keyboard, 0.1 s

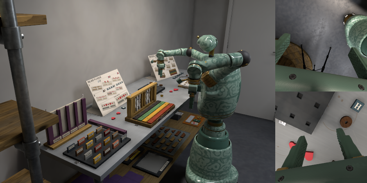R 230 695 2354, 0 100 0, -17 0 98, 56. L 324 564 1329, 0 100 -1, 28 1 96, 110. Base. Camera 839, 0 35 94, 100 0 0

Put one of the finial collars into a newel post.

R> d5 f12 w19 e2
